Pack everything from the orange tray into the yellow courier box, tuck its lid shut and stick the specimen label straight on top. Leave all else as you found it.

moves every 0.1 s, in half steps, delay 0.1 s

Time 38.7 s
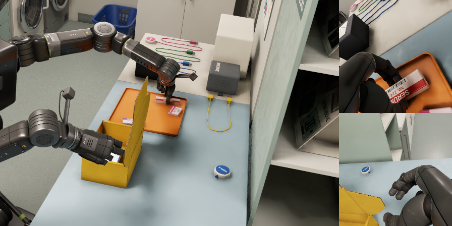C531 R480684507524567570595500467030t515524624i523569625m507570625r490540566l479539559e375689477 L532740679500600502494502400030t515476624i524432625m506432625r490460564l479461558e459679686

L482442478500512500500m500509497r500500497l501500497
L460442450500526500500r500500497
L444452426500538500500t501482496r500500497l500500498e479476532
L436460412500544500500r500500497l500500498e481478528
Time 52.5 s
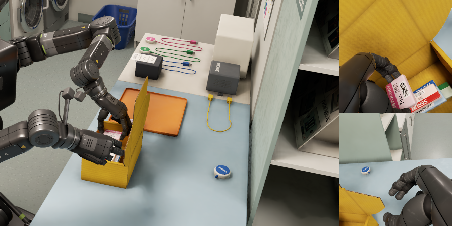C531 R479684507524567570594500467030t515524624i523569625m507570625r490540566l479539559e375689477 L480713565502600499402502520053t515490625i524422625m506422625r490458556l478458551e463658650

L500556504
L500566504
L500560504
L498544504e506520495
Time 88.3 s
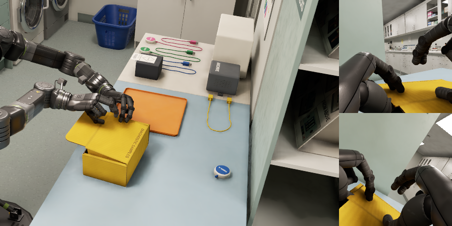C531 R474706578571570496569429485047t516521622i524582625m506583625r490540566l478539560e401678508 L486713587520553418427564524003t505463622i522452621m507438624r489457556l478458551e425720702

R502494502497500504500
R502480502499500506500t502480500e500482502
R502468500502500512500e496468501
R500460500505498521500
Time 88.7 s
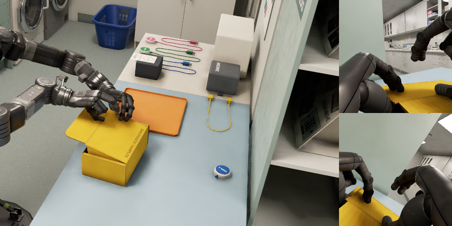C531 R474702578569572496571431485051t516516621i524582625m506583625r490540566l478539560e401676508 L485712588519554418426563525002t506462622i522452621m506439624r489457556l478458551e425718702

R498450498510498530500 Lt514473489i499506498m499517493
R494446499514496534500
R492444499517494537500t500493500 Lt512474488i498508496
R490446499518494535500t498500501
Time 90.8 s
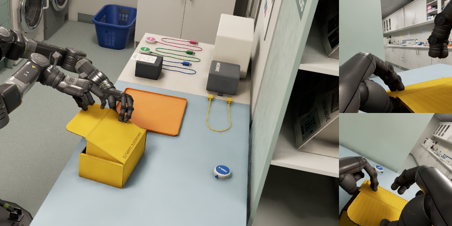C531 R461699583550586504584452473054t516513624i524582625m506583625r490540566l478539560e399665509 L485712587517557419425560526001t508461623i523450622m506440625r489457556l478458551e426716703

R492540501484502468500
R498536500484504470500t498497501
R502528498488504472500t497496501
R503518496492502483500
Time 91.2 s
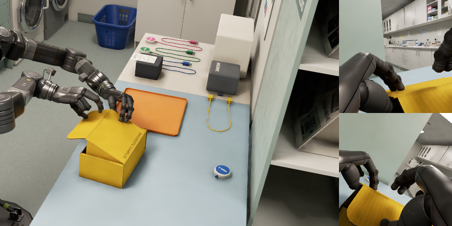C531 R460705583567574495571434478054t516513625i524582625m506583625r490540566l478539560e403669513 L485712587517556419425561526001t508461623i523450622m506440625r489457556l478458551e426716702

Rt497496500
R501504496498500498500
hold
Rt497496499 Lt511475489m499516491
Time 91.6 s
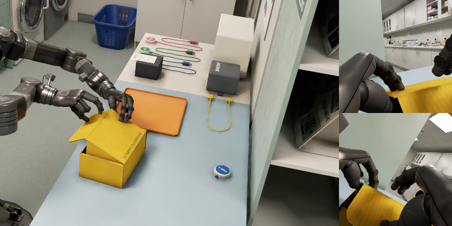C531 R461707583571570493567429479055t515512625i524582625m506583625r490540566l478539560e404671515 L485712587517556419425561526001t508461623i523450622m506440625r489457556l478458551e426716702

hold
R503504496498502498500
R506506499497504496500t498496500
R512508498495504491500
R517504494493504491500 L498494498503500504500
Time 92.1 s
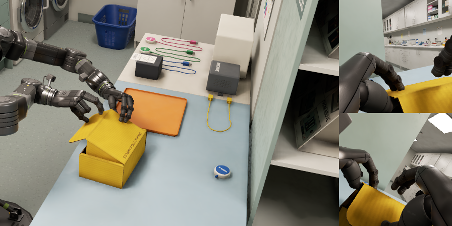C531 R461707583572569492566428479056t514511624i524582625m506583625r490540566l478539560e405672516 L485713588517557419425560526001t509461623i523450622m508441625r489457556l478458551e426716702

R519498490495504493500t500498500 L501490496503500508500
R521490491497504496500t501500500e501490506 L503486496505500511500
R524486489498502500500t501501500 L503484496507500511500
R526480489498502502500t501503500 L504482497506502513500
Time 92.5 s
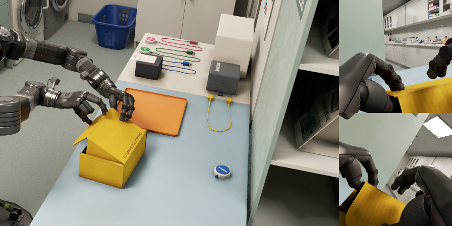C531 R465707582575566489563425479061t513507624i524582625m506583625r490540566l478539560e406672517 L486711587515558420422557526001t509461623i523450622m508441624r489457556l478458551e428713702

R528478488499502504500t502504500 L505482495506502513500
R530476488499502506500t502505500 L507482495506500513500e514452498
R530480488501502506500t502506500 L504484497507500511500t509476489i497510495m497514493
R528482488501500506500t502507500 L504486497505500511500
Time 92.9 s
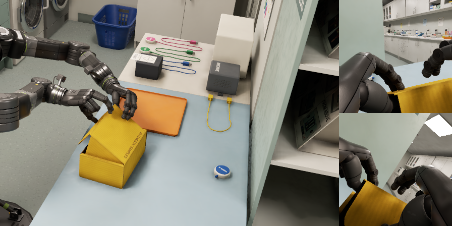C531 R470704580572568487565427479061t514507624i524582625m506583625r490540566l478539560e405669516 L487709587510561422418550529000t509461623i523449622m508442624r489457556l478458551e431706702

R526488489501500504500 L503492496
R524490489t501508501 L500496498503500504500
R519494490
R515496492t501508500 L498502500
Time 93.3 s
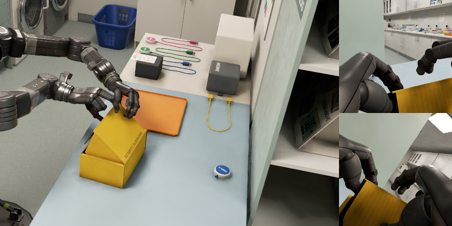C531 R475701579570571488568429479059t515508624i524582625m506583625r490540566l478539560e404668515 L488706586507563423416546529001t508461622i521449622m505442624r489457556l478458551e432701701

R509496493t501508500
hold
R503496496t501508500
Rt500509499
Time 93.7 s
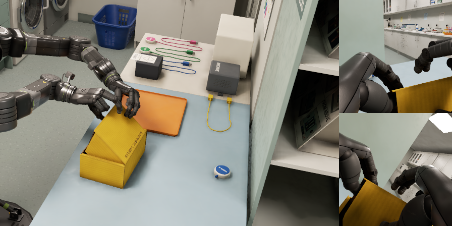C531 R477701578570571488568429479058t516510625i524582625m506583625r490540566l478539560e404668515 L489706586507563423416545530001t508461622i521448622m505442624r489457556l478458551e432700701

hold
hold
R500500498 L492508501500500498500
R498504498e501498504 L490512503501500496500t510477490i499512494m500515492
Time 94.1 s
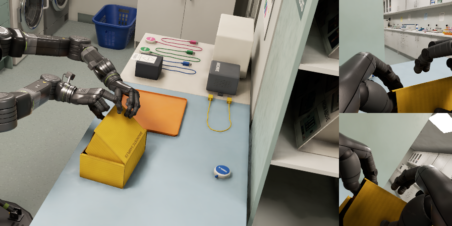C531 R477701578570571488568429479056t516512624i524582625m506583625r490540566l478539560e404668515 L489706586507563423416545530001t508461622i521448622m505442624r489457556l478458551e432700701

R494512499t500507500 L488516502499500494500
R494514499 L488518502499500492500
R494518499 L486522502497500490500
R494518499 L486524502498500488500
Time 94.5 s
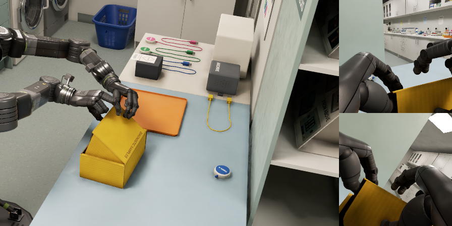C531 R476704578570571488568429479055t516512624i524582625m506583625r490540566l478539560e404669515 L488707587510561422418550529001t508461622i520448622m505442624r489457556l478458551e431704702

R494518499t499506500 L486524502497500490500
R496516499 L488522502499500492500t509477490m500515492
R498510498 L490520503501500496500
R500506498 L492516501500500498500
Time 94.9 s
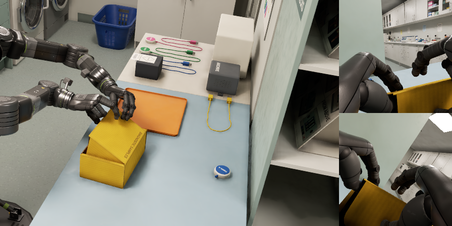C531 R475708579570570488567429479055t515512625i524582625m506583625r490540566l478539560e405672516 L486710587515558420423558527001t508461622i520448622m506441624r489457556l478458551e428711703

hold
Rt500506499 L494510499
hold
hold
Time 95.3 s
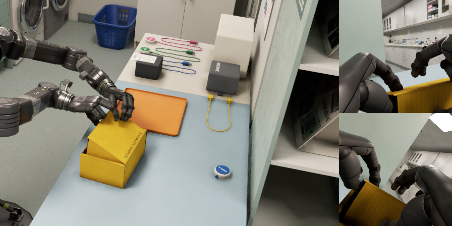C531 R475710579570571488568429479056t515511624i524582625m506583625r490540566l478539560e405673516 L485711587517557420424560526001t508461622i520448622m507442624r489457556l478458551e427714703

R483502504501498504500e498494498 L496508501t506484494i500509496m499510495
R468506510504496513500e497496496 L497508504t502495499i500503499m500503499
R471502508509498525500e493488493 L497506506t500501500i500499500m500499500
R486490502511500536500t500500501e488480486 L499502508t500501500i500498500m500498500
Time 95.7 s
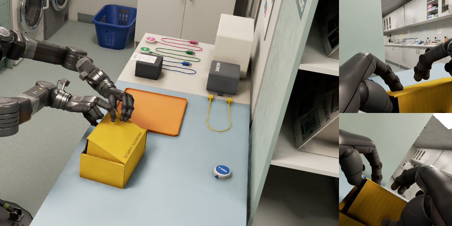C531 R471711580566574490572434478051t515516624i524582625m506583625r490540566l478539560e405672515 L485712587516557420424559527003t508462623i520448622m508441624r489457556l478458551e427714703

R496484499513500540500t500496501e487478488 L502500512t500502500i499498500m500498500
R498484500513500540500t500495500e489480491 L504498517i499498500m500498500
R498484500511500538500e491480493 L507494527t503507500i500493501m500494500r500501502l500501501
R496484499512500534500t500498500 L509492538t507509501i501487502m499494501r500502503l500501504
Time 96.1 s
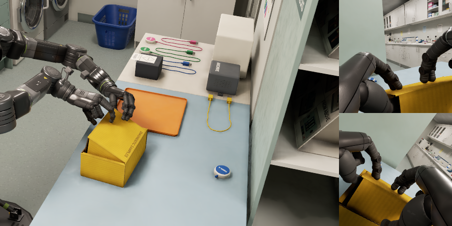C531 R469709580544590497586457473055t515513624i524582625m506583625r490540566l478539560e403669513 L486712590516558420423558527011t506467623i519444623m508438624r489457556l478458551e427712705

R494492499510500530500 L514488550502498502500t509509501i503487502m499496501r501503505l500501503
R492498499507500521500m500499500 L515480554503496506500t506504501i503494502r500501506l501501505
R486514496504500513500m500498500 L512472548506490517500t502500500l501500503e494438533
R480526495m500497500 L507464539509486525500r500500504l500500503
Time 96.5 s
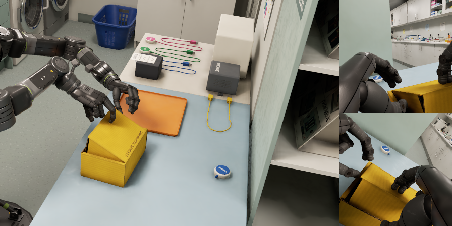C531 R468709581527596502592474471057t515511625i524582625m506585626r490540566l478539560e402666513 L489710600516560421421556526028t515475624i522432626m507433625r490460562l478460556e425706711

R479536493 L502460529512482532500i501501500r500500502l500500502
R479538493m500496499 L501462522514482532500r500500502
R481540491500500500500 L502464518512482532500r500500501
R485538492e499516494 L502468514510484528500l501500501
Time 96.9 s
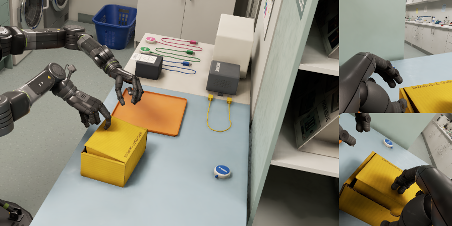C531 R464715580526596503593476471056t515511625i524582625m507583625r490540566l478539560e402670511 L490703606511568427409536520026t515474624i524433626m507433625r490459565l478460558e425694714

R491534495 L501478508508490517500
R494524497 L498490502l501501501
R496512497
hold
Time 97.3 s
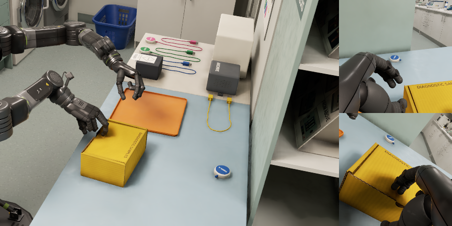C531 R463721579527596503593475472056t515511625i524582625m507582624r490540566l478539560e402673510 L490700608508572431405526515026t515474624i524433626m507433625r490460566l479461559e426689713

Rm499499501
hold
hold
Rm499499501
hold
L497494496
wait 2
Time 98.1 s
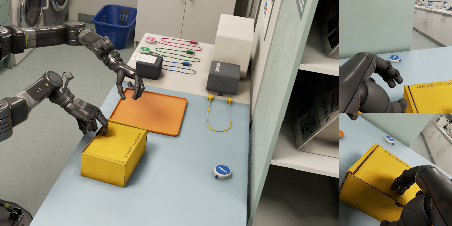C531 R463721579527596502593475472056t515511625i524582625m506582625r490540566l478539560e402673510 L490700608508572431405526515026t515474624i524433626m507433625r490460566l479461560e426689713

R496506497
hold
Rm500500501
R498496498t500504500i500495500m500495501 L497500504501498494500t500504500i500495500m500495500
R499474496t500510500i500490500m500490500 L496504514506498483500t500507500i500493500m500493500
R502450484499494504500t500512500i500488500m500488500 L494510527510496469500
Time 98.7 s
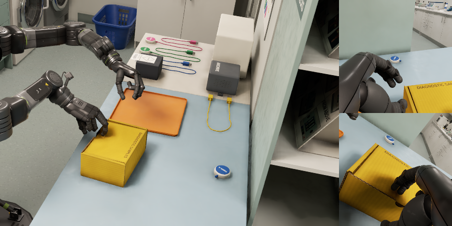C531 R463721579527596502593475472052t515513625i524580625m506580626r490540566l478539560e402673510 L490700608511572431405528515031t515476624i524430626m507430625r490460566l479461560e426689713

R507436459497478510500t500511500i500488500m500487500 L491512537514496457500
R511442431494464515500t500510500i500495500m500495500e440472438 L490514543514494451500
R516460409492456517500t500503500i500495500m500494500 L491516541517494450500
R519476402491452519500t500504500i500497500 L493516541517494450500
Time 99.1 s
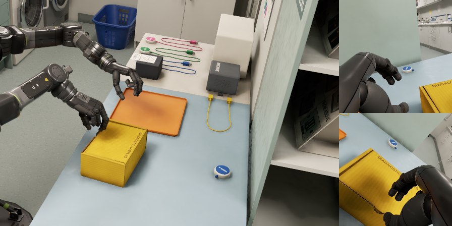C531 R465711570519598503598482488026t515527625i524568625m506567626r490540566l478539560e395668503 L490703616533572439416552516040t515481624i524426626m507426625r490460566l479461560e421693719

R523484402491450521500t501505498i500496499m500495498r500500499l501500499 L495518542517494450500
R523482402491448521500t500501500i500499500m500499500r500500499l501500500 L496518544515494449500
R521482404491448519500t500501500r499500500 L496520546517494450500
R519484404491448519500r500500501 L494518544516496454500
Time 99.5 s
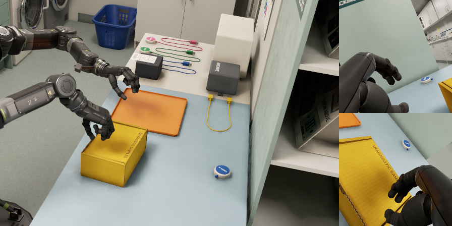C531 R469707551504600501598496522019t515530624i524564625m506563625r490540566l479539559e385669493 L490706625559562448437575520040t515481624i524426626m507426625r490460566l479461560e413701725

R519484404489448519500 L495514536513496459500e467528518
R518486412489452519500 L495510524508498471500
R515488429492462515500 L496504512504498484500
R511490451494472511500
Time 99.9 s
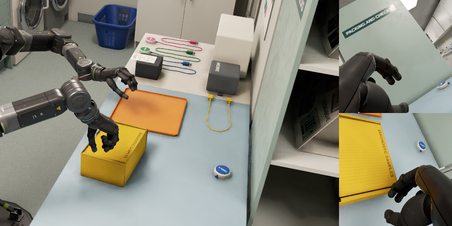C531 R473705533492599494585510552020t515529624i524565625m506564626r490540566l479539560e386671493 L490709631573550454456586526040t515481624i524426626m507426625r490460566l479461560e407707729

R503494474 L500496502500500498500
L498496500
hold
hold
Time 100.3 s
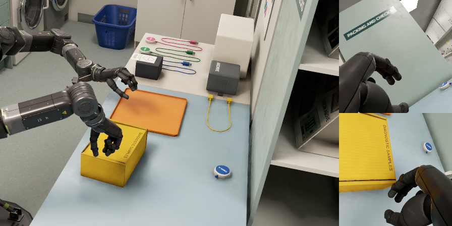C531 R474704528489599492579514559020t515530624i524565625m506564626r490540566l479539560e389671496 L490709632574550455458587526040t515481624i524426626m507426625r490460566l479461560e406708729

hold
hold
hold
L498498502
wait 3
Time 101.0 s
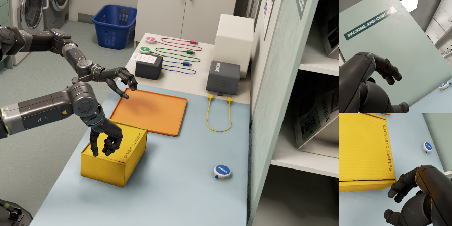C531 R474704528489599491580514559020t515530624i524565625m506564626r490540566l479539560e389671496 L490709632574550455458587526040t515481624i524426626m507426625r490460566l479461560e406708729

B500502501
B500508506
B499519513
B498531522
B498541529
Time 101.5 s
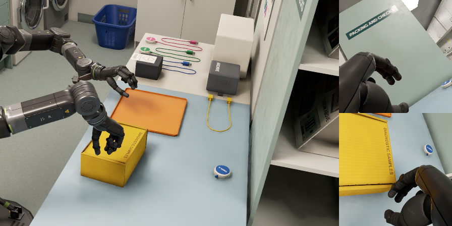C531 R476704532489599492579514560020t515530624i524565625m506564626r490540566l479539560e392671500 L490709637575550457457587526040t515481624i524426626m507426625r490460566l479461560e404708734

B497550535
B496557539
B496561543
B496563545
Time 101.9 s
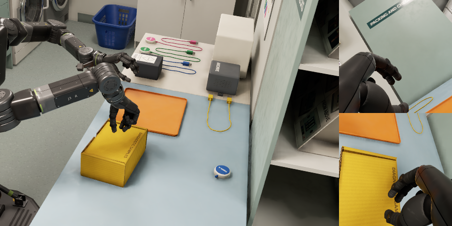C531 R486704567490599490572514568020t515530624i524565625m506564626r490540566l479539560e405671526 L490709673579550464455587521040t515481624i524426626m507426625r490460566l479461560e395707760

B495564546
B495561543
B496558541
B497551536
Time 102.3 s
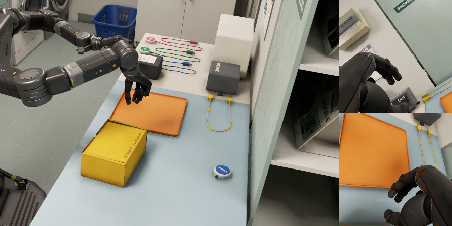C531 R494704614491599489563514576020t515530624i524565625m506564626r490540566l479539560e419671562 L484709719583550474453587515040t515481624i524426626m507426625r490460566l479461560e379707792

B498543531
R499500493 B498533523
B499522515
B499511507
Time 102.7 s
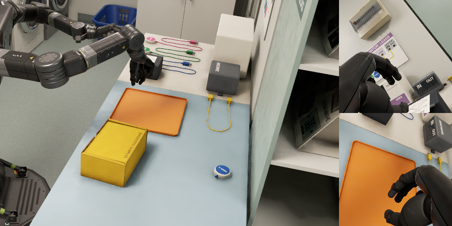C531 R496704647492599488555515582020t515530624i524565625m506564626r490540566l479539560e426671588 L477709751585550482451587510040t515481624i524426626m507426625r490460566l479461560e365708814

hold
hold
hold
hold
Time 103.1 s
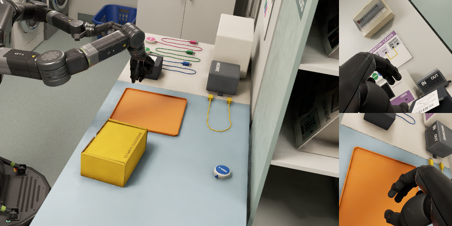C531 R496704650492599488555514583020t515530624i524565625m506564626r490540566l479539560e427671591 L475709754585550483451587510040t515481624i524426626m507426625r490460566l479461560e363708817

hold
hold
hold
hold
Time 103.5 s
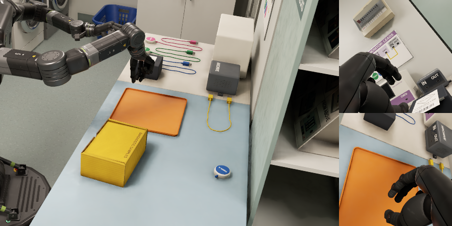C531 R496704651492599488555514583020t515530624i524565625m506564626r490540566l479539560e427671592 L475709754585550483451587510040t515481624i524426626m507426625r490460566l479461560e363708817

L506514497
L516532495
L523548494
L524550492
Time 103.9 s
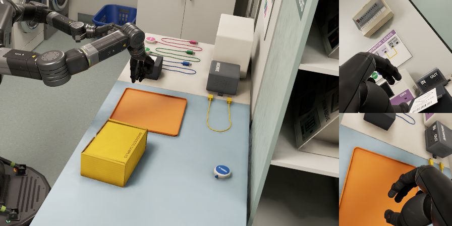C531 R496704651492599488555514583020t515530624i524565625m506564626r490540566l479539560e427671592 L477712754585550483451587510040t515481624i524426626m507426625r490460566l479461560e364710816

L522548493
L517536493
L509518496
L502506496
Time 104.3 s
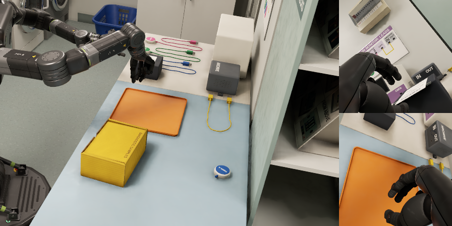C531 R496704651492599488555514583020t515530624i524565625m506564626r490540566l479539560e427671592 L482721753585550483451587510040t515481624i524426626m507426625r490460566l479461560e367717812

hold
hold
hold
L510504498t500495500i500506500m500505500
L521510495
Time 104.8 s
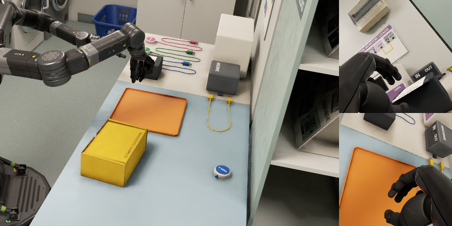C531 R496704651492599488555514583020t515530624i524565625m506564626r490540566l479539560e427671592 L482722753585550483451587510040t515481624i524426626m507426625r490460566l479461560e367718812

L529510492t500495500i500506500m500505500e528508485
L530506491t500496500i500507499m500505500e530504486
L529502492t500497500i500506500m500505500e528504485
L523500494t500497500i500506500m500505500e521506486
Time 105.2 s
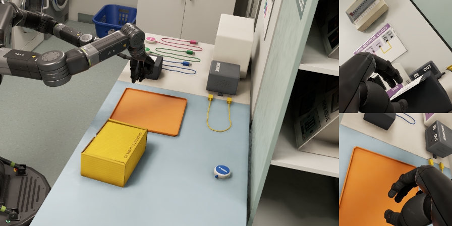C531 R496704651492599488555514583020t515530624i524565625m506564626r490540566l479539560e427671592 L488724751585550483451587510026t515475624i524435625m507433625r490460566l479461560e371720809

L513498496t500496500i500505500m500505500e514504491
L504498497t500496500i500506500m500505500e506502497
Lt500496500i500506500m500505500e503502499
Lt500496500i500506500m500505500
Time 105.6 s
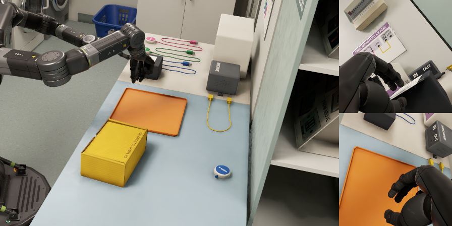C531 R496704651492599488555514583020t515530624i524565625m506564626r490540566l479539560e427671592 L491725751585550483451587510015t515471624i524442626m507439625r490460566l479461560e374720808

Lt500496500i500506500m500505500
Lt500496500i500505500m500505500
Lt500496500m500506500
Lt500496500
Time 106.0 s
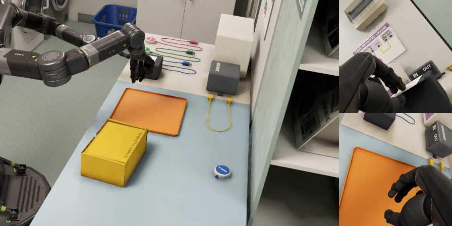C531 R496704651492599488555514583020t515530624i524565625m506564626r490540566l479539560e427671592 L491725751585550483451587510005t515466624i524448626m507445626r490460566l479461560e374720808

Lt500499500i499503499m500501500
Lt500494498i498506498m499502498r500500499l500500499
Lt501487495i498509496m499505496r500500497l500500497
L500496500t502483494i497510496m499507496
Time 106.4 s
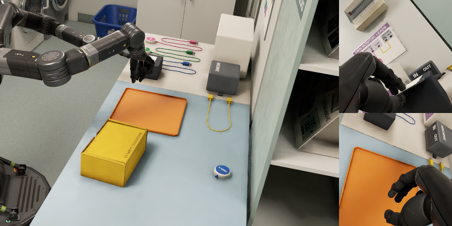C531 R496704651492599488555514583020t515530624i524565625m506564626r490540566l479539560e427671592 L491724751585550483451587510001t515464624i524449626m506448625r490460565l479461559e374720808

L503480499501500503500t501485495i497511496r500500497l501500497
L508462497501500507500r500500497l501499497
L513446498503500508500
L510440498503500508500i497510496m499506497r500500497l500500498
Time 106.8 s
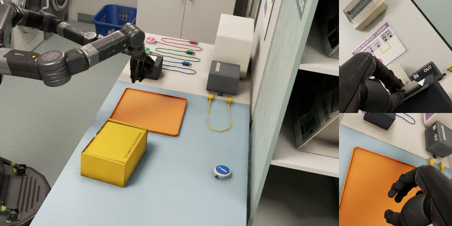C531 R496704651492599488555514583020t515530624i524565625m506564626r490540566l479539560e427671592 L492720750584552483449586510000t515461623i524451625m506450624r490460561l479460555e376718808

L507432499503500506500r500499497l500500498
L505422498502500505500t501487495l500500498
L498414499r500499498l500499498
L494410499e508436511
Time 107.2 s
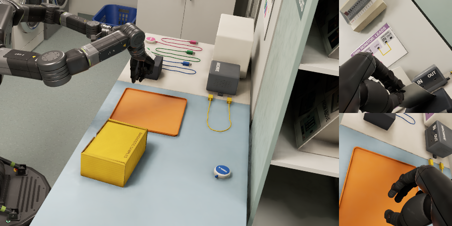C531 R496704651492599488555514583020t515530624i524565625m506564626r490540566l479539560e427671592 L494707750582556484446583511000t515461623i524452625m505450624r490459558l479460553e380707810

L491422500r500499498l500499499
L494440499
L496468500
Lr499499499l500499500
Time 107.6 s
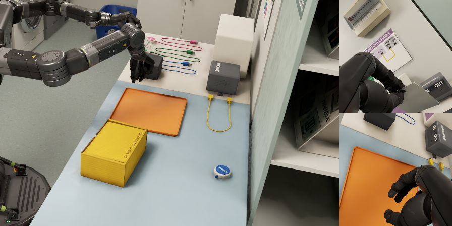C531 R496704651492599488555514583020t515530624i524565625m506564626r490540566l479539560e427671592 L493694750581556484445583511000t515461623i524452625m505450624r490458556l478459551e381696812

hold
hold
B500497498
B501488490
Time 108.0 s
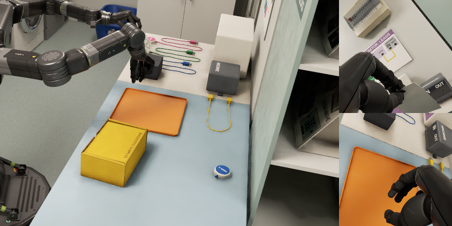C531 R496704651492599488555514583020t515530624i524565625m506564626r490540566l479539560e427671592 L493693750581556484445583511000t515461623i524452625m505450624r490457556l478458551e381696812

B501475480
B502462469
L501494485502500501500 B502451460
L498494490 B502442453
